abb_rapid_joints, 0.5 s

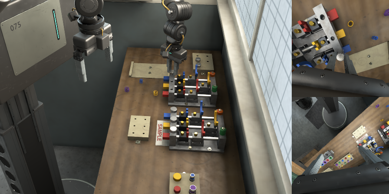R joints 134 -5 -96 119 -57 32 -138, 311 42 406, 0 0 -100, 0 100 0, 110. L joints 40 87 -70 111 -62 -13 -168, 297 558 85, 0 0 -100, -99 14 0, 25. Torso joints 878. Base. Camera 875 -577 964, -42 65 -63, 84 54 0
T_ROB_R: MoveAbsJ [134.0,-5.4,-96.1,119.4,-56.8,32.0,-138.0], vmax, fine, tool0;
T_ROB_R: g_MoveTo 110.0;
T_ROB_L: MoveAbsJ [39.5,87.0,-70.0,110.9,-62.2,-12.8,-167.9], vmax, fine, tool0;
T_ROB_L: g_MoveTo 24.6;
Set_torso [877.6];
Set_base [0.0,0.0,0.0];

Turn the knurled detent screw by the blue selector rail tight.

T_ROB_L: MoveAbsJ [39.2,86.9,-69.7,110.9,-62.2,-12.8,-156.4], vmax, fine, tool0;
T_ROB_L: g_MoveTo 39.6;
